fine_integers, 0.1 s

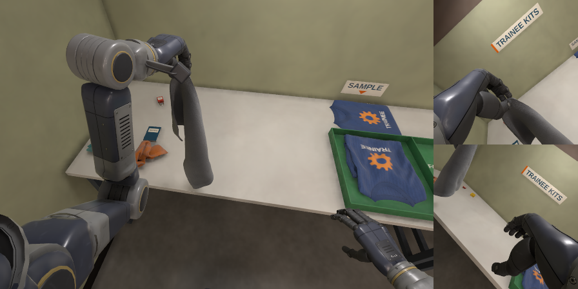R 348 -284 302, 45 21 -87, 79 36 50, 69, tips 15 5 124, 21 89 126, 4 89 125, -13 90 121, -28 92 108. L 556 175 602, 46 -8 -88, -87 16 -47, 0, tips 15 -43 122, 21 -59 126, 4 -57 125, -13 -53 122, -28 -54 109. Base. Head 10 50. Camera 109 13 891, 63 11 -77, 17 -98 0
34776,-28353,30212,15087,23480,6280,6938,1498,458,12449,2061,8891,12562,423,8901,12531,-1256,9005,12136,-2794,9170,10834,55633,17547,60248,-17816,21290,-5313,0,1532,-4334,12241,2094,-5864,12551,426,-5718,12533,-1256,-5257,12202,-2806,-5408,10896,0,0,0,1741,8725

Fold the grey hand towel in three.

34754,-28351,30219,15087,23480,6283,6966,1508,499,12436,2065,8871,12563,422,8862,12534,-1263,9024,12139,-2787,9167,10876,55637,17545,60262,-17814,21284,-5315,0,1836,-6469,11233,1997,-4276,11909,461,-4909,12129,-1205,-5188,12153,-2797,-5450,10897,11,-1,0,1744,8721
